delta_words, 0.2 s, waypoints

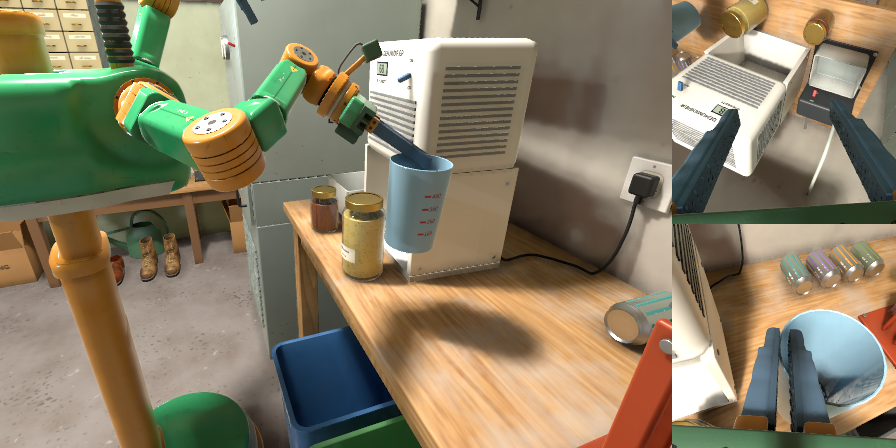R 131 146 567, 83 55 -10, -11 -2 -99, 7. L -169 -94 924, 49 85 -18, -44 42 79, 80. Camera 418, 0 41 91, 100 0 0

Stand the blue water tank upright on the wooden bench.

R right 30 down 36 near 43 tipnear 3 cw 11 close 7 L right 0
